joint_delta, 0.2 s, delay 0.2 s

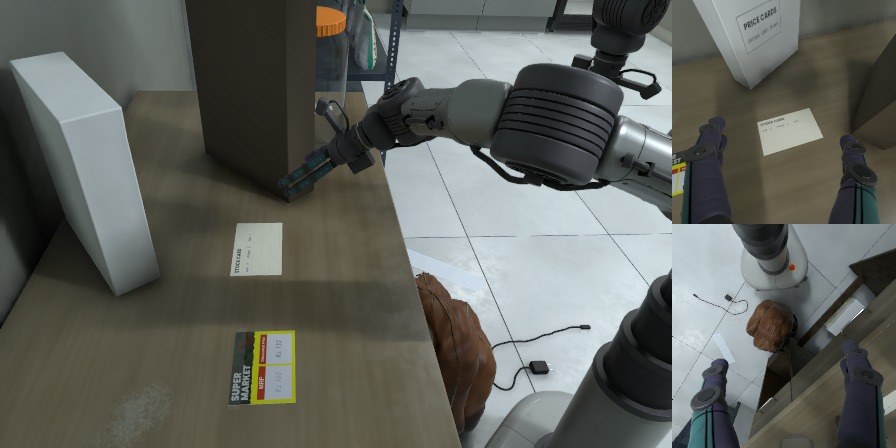R joints 153 -4 60 102 -24 -63 -20, 221 44 209, 0 0 -100, 0 100 0, 83, tips 0 -50 96, 8 49 97, -8 49 97. L joints 127 47 36 93 56 53 -4, 480 341 158, 67 42 -61, 45 -88 -11, 83, tips 0 50 96, 8 -49 97, -8 -49 97. Torso joints 257. Camera 53 757 531, 51 -60 -61, -74 -67 4

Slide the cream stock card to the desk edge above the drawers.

R503503504495502491500500 L504501504498507503490500 T459
